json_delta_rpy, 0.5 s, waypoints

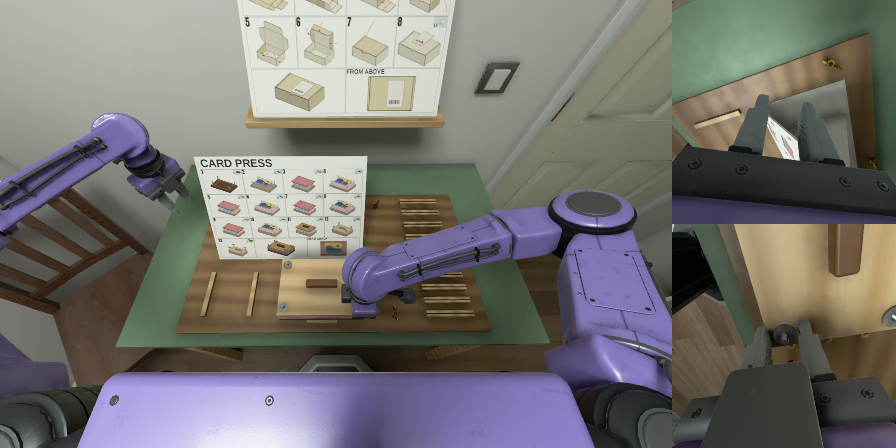R 287 -57 74, 0 0 -100, 100 1 0, 32. L 520 404 181, 0 0 -100, 87 -50 0, 34. Base. Head 0 57. Camera 120 0 703, 54 0 -84, 0 -100 0

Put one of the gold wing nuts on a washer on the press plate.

{"right": {"position": {"x": 5.2, "y": -10.8, "z": 21.9}, "grip": 0.37}}
